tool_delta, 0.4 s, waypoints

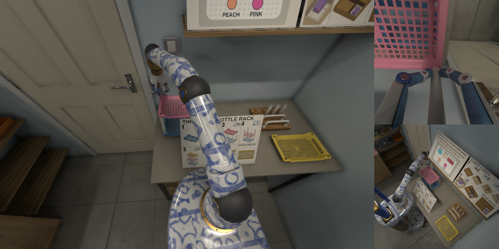R -156 543 652, -4 99 15, -91 -9 40, 15, tips 0 -17 146, 13 7 146, -14 7 147. Base. Camera 787, 0 80 60, 100 0 0

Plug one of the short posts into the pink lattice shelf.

R500500503500500500495t500501499i499499500m501499500 B500500500
